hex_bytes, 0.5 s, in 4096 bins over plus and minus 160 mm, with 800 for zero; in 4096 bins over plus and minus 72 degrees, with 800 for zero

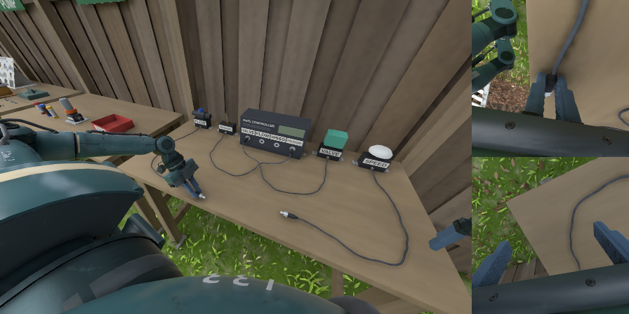R 486 363 111, 0 100 0, -82 0 58, 110. L -150 480 377, 44 86 -24, 49 -1 87, 14. Base. Head 35 39. Camera 1345, 0 63 78, 100 0 0

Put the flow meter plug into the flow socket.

8008008008008008000007148B57037D78007B5FF7800800800800800
